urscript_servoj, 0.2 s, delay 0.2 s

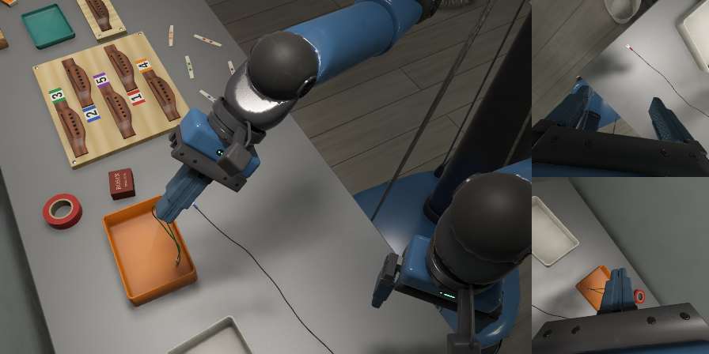R joints -1 10 101 -14 -63 137, 652 -251 1031, 73 -20 -65, 42 -63 66, 0. L joints -19 21 88 0 -109 -141, 534 56 976, 1 -1 -100, 33 -94 1, 94. Torso joints 788. Base. Camera 813 39 1557, -43 -36 -83, -64 76 1
servoj([-0.0197, 0.1716, 1.7542, -0.2431, -1.1010, 2.3899]) # right
rq_move(255) # right
servoj([-0.3397, 0.3738, 1.5374, 0.0015, -1.8950, -2.4659]) # left
rq_move(0) # left
set_torso([0.788])
set_base([0.000, 0.000, 0.0000])

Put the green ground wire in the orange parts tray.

servoj([0.1121, 0.1926, 1.6053, -0.1380, -0.9691, 2.2705]) # right
rq_move(245) # right
servoj([-0.3386, 0.3730, 1.5387, 0.0022, -1.8952, -2.4668]) # left
set_base([0.000, 0.000, 0.0002])
